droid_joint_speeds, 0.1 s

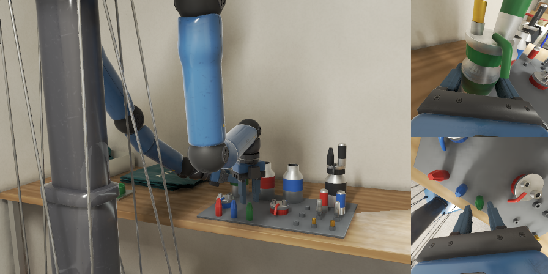R joints -7 -2 101 0 -99 135, 420 -175 918, 0 0 -100, 79 -62 0, 36. L joints -11 26 30 111 -38 53, 649 -29 916, 65 -71 -26, -74 -68 1, 71. Torso joints 830. Base. Camera -774 -730 1338, 85 51 -16, 51 -86 -3

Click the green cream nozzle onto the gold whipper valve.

[0.01, 0.01, -0.35, 0.00, 0.33, -0.01, 0.62, 0.00, 0.00, -0.01, 0.00, 0.00, 0.00, 0.36, 0.000, 0.000, 0.000, 0.00]
